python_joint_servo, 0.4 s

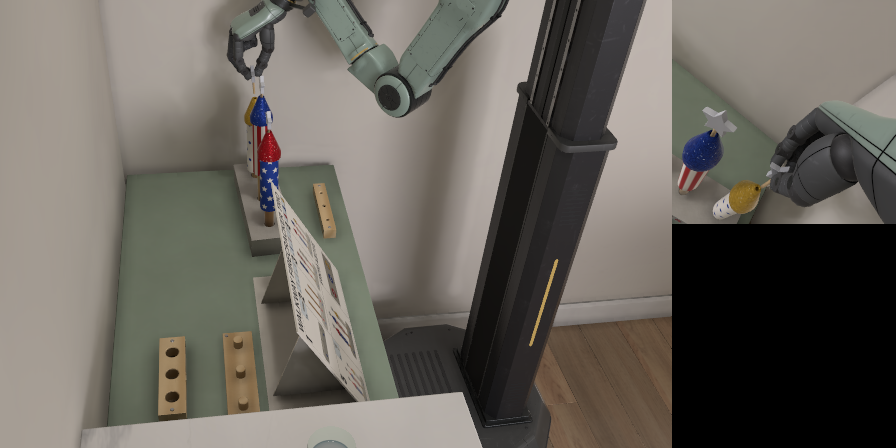R joints 50 20 110 30 -104 -39, 498 -328 345, 0 0 -100, 100 6 0, 4, tips 19 46 148, 31 69 150, 8 68 150, -13 52 68. Torso joints 778. Base. Camera 645 1286 1195, -17 -76 -63, -98 18 5
arm.servo_j([0.872, 0.355, 1.916, 0.519, -1.815, -0.684])
arm.gripper.move(0.004)
arm.move_thumb(0.019, 0.046, 0.148)
arm.move_index(0.031, 0.069, 0.150)
arm.move_middle(0.008, 0.068, 0.150)
arm.move_ring(-0.013, 0.052, 0.068)
torso.move(0.778)
base.move(0.000, 0.000, 0.000)

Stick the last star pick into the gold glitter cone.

arm.servo_j([0.890, 0.338, 1.924, 0.551, -1.797, -0.709])
arm.gripper.move(0.000)
arm.move_thumb(0.020, 0.056, 0.145)
arm.move_index(0.030, 0.065, 0.148)
arm.move_middle(0.007, 0.062, 0.147)
